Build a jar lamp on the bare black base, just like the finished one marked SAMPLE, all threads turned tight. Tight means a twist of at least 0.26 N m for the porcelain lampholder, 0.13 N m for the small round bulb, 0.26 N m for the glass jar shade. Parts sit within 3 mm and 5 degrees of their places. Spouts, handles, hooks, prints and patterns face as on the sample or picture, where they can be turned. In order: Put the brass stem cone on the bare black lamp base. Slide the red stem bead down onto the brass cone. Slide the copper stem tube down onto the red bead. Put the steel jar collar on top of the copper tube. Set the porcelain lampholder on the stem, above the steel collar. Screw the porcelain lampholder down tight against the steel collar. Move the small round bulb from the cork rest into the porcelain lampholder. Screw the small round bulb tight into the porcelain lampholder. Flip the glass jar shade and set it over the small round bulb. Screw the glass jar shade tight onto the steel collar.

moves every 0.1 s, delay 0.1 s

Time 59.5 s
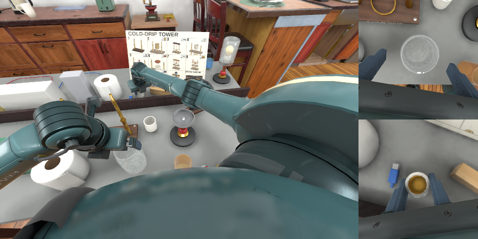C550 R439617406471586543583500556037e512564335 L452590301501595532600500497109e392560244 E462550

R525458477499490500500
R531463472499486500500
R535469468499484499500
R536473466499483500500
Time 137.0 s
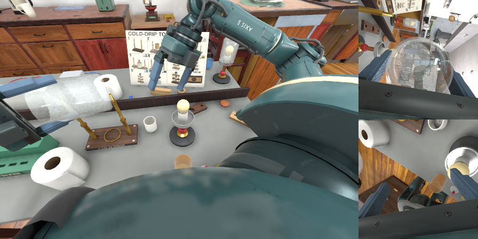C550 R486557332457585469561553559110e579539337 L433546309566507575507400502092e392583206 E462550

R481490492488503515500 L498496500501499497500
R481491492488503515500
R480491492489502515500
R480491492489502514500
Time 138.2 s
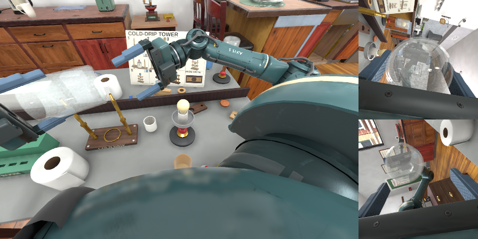C550 R462546324416520449515598513110e580550334 L432543310565501576501400501092e393584205 E462550

R487494496491502511500
R493497498495501507500
hold
R500500500
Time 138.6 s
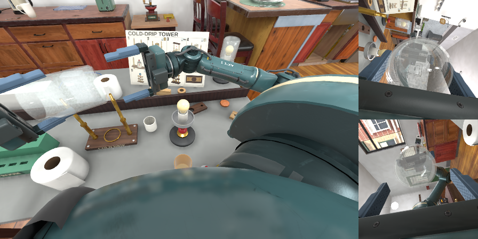C550 R457543322413501450501600500110e577558333 L432543310565501576501400501092e393584205 E462550

hold
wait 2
L501499500
hold
hold
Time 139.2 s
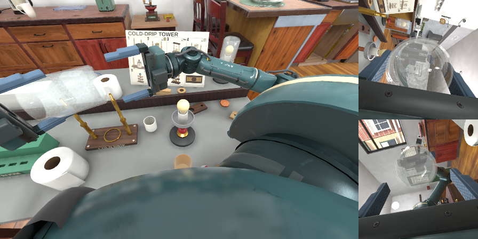C550 R457544322413500450500600500110e577558333 L432543310564501576501400501092e393584205 E462550

hold
R491499496500499500500
R482498492499499501500
R478498490499499501500
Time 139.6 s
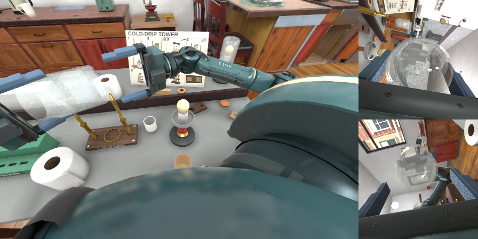C550 R455543321414500450500600500110e576558334 L432543310565501576501400501092e392584205 E462550

R479499490
R481499489
R482499489
R483499490
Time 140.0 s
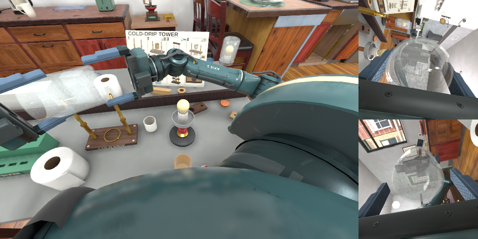C550 R446543317414499449500600499110e568561337 L432543310565501576501400501092e393584205 E462550

R485500491
R491500495
hold
hold
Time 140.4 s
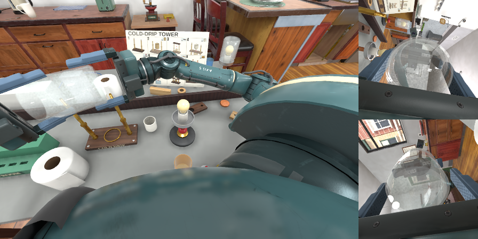C550 R441543314414499449500600499110e562561338 L432543310565501576501400501092e393584205 E462550

R501500500500500500460
R500500500500500500460
R500500500500500500460
R500500500500500501460
R500500500500500500460
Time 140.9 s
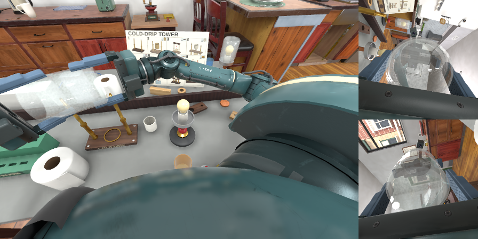C550 R441543314414499449500600499092e562561339 L432543310565501576501400501092e393584205 E462550

R500500500500500500490 L500498499501500498500
R500500500500500500490
R501500500500500500490
hold
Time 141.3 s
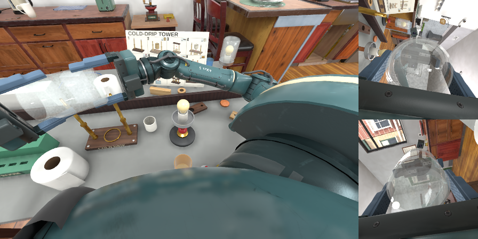C550 R441543314414499449500600499092e562561339 L432543310564501576501400501092e393584205 E462550

hold
R500500500
hold
hold
L500499500500500499518
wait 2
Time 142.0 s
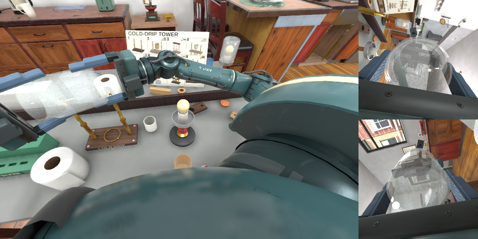C550 R441543314414499449500600499092e562561339 L432543310564501577500400501099e393584205 E462550

hold
hold
hold
hold
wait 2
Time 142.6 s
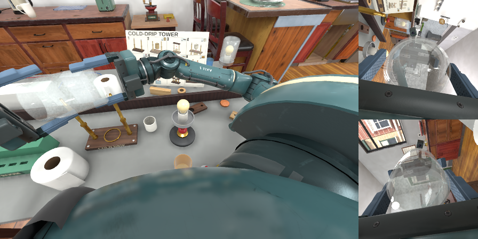C550 R441543314414500449500600500092e562561339 L432543310564500576500400501110e393584205 E462550

hold
R506499503501499500500 L495500496
R516499508502498499500 L484500490
R523499512506497497500 L473501483499500502500
R525498511510494494500 L466501477498500505500
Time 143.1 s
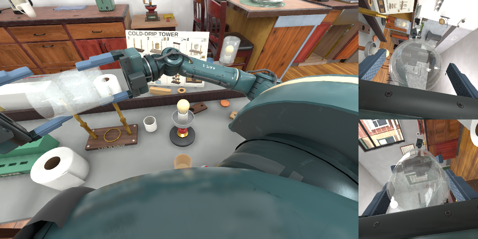C550 R446543316415502447501600502092e564560338 L428543307564500577500400501110e392584203 E462550

R523496509514493492500 L466503476496500509500
R520496508515492492500 L472505478493500513500
R519496507515492491500 L480506482491500516500
R519496508514492491500 L485506485491500517500
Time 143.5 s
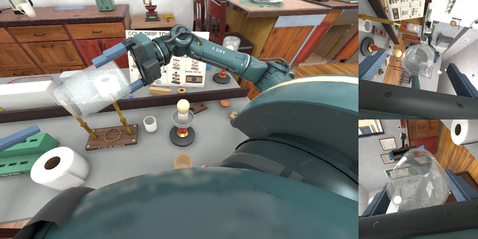C550 R455542320422523441511597522092e569552339 L415545298563515576514401508110e387578194 E462550

R520495508514493491500 L488507487491500517500
R520495508514493492500 L488507487490500517500e488478495
R520494507515492492500 L488506486490499517500e490480496
R519494507515492491500 L488506486490499518500
